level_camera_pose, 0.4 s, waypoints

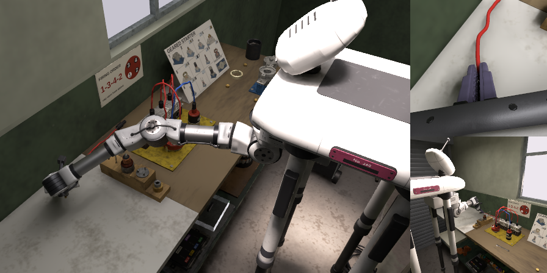R -493 1089 882, -21 75 62, 95 1 30, 6. Base. Camera 1145, 3 68 73, 100 -4 0
R377772470479575562595501530006 B500500500

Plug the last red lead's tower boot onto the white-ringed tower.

R378781466481576562596501529000
